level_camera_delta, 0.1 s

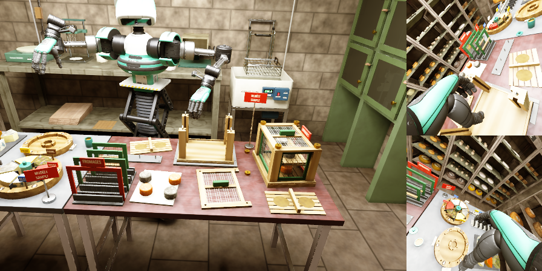R -708 355 1295, 0 100 0, -28 0 -96, 96, tips 15 -12 123, 21 106 124, 4 106 125, -13 107 122, -28 104 102. L -15 546 1253, 1 100 0, 60 0 80, 48, tips 15 -15 124, 21 -78 125, 4 -78 125, -12 -78 122, -28 -80 110. Base. Camera 766, 2 47 88, 100 -3 0

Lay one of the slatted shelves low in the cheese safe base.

R500500500 L449511495500519501499t500501500i500501500m500500500r500500500l500500500 B500500500
